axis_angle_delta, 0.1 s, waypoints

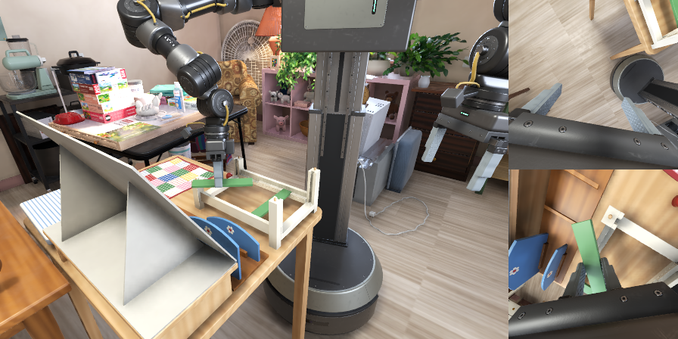R 443 -271 111, 20 6 -98, -92 -35 -21, 30. L 473 244 231, 8 -15 -99, -89 -45 0, 110. Base. Camera 1055 44 491, -84 -29 -46, -31 95 -3

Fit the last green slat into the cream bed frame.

right position: -2.3 0.9 -0.7; rotation: -0.01 0.13 0.99 17.6; gripper: 0.0
left position: 0.0 0.0 0.0
base: 0.0 0.0 0.0
